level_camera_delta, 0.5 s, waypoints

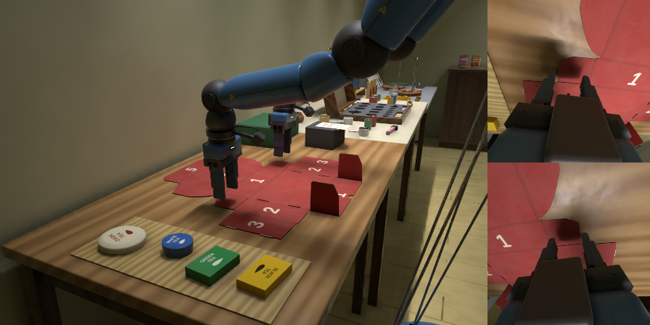R 115 351 1181, -4 100 -7, 47 8 88, 50. L -49 352 873, 4 100 7, 47 -8 88, 50. Base. Camera 396, -1 31 95, 100 2 0

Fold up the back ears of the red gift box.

R498529502 L500529503 B500500500
